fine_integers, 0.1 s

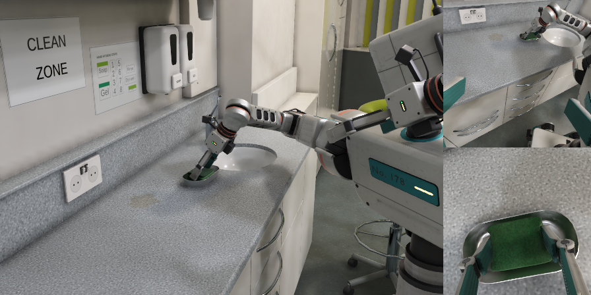R 440 -643 34, 34 -41 -85, -77 -63 0, 74. L 399 68 350, 14 -83 -53, -99 -14 -4, 144. Camera 998 724 590, -40 -86 -30, -91 43 0
43962,-64268,3438,25391,-12038,7304,7440,39884,6846,34975,17349,-15404,9999,14400

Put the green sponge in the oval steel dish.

43955,-64295,3330,25395,-12047,7294,7210,39873,6821,34989,17348,-15409,9994,14399
